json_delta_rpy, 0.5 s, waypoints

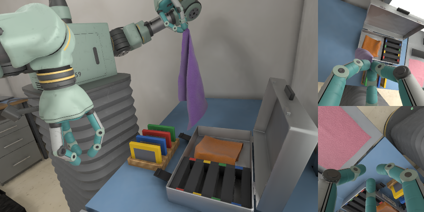R 381 -214 992, 0 0 -100, -45 89 0, 22, tips 0 -19 146, 17 10 146, -17 9 147. L 379 228 1226, 53 -1 -85, 73 -51 46, 0, tips 0 7 146, 9 -4 147, -6 -2 147. Base. Camera 734 -351 1204, -61 71 -35, 78 62 -11

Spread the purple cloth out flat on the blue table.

{"right": {"position": {"x": -0.1, "y": 1.5, "z": 0.3}, "rotation": {"roll": -0.1, "pitch": 0.0, "yaw": 0.0}, "thumb": {"thumb_x": 0.0, "thumb_y": -0.7, "thumb_z": 0.0}, "index": {"index_x": 0.3, "index_y": -0.1, "index_z": 0.5}, "middle": {"middle_x": -0.3, "middle_y": 0.1, "middle_z": 0.1}}, "left": {"position": {"x": -0.2, "y": 1.9, "z": -0.2}, "rotation": {"roll": -0.1, "pitch": 0.0, "yaw": 0.0}, "thumb": {"thumb_x": 0.0, "thumb_y": -9.7, "thumb_z": -5.5}, "index": {"index_x": -14.1, "index_y": 6.6, "index_z": -8.2}, "middle": {"middle_x": 15.5, "middle_y": 7.0, "middle_z": -9.8}}, "base": {"forward": -0.1, "left": 2.9, "turn_left": 15.3}}
